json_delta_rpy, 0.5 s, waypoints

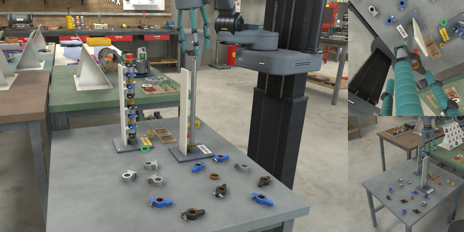R 499 121 405, -18 -1 -98, 98 -1 -18, 77. Base. Camera 1078 985 529, -47 -82 -34, -87 49 1

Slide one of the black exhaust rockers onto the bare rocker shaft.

{"arm": {"position": {"x": -18.4, "y": -6.4, "z": -195.5}, "rotation": {"roll": -0.5, "pitch": -28.5, "yaw": -0.3}, "grip": 0.56}}
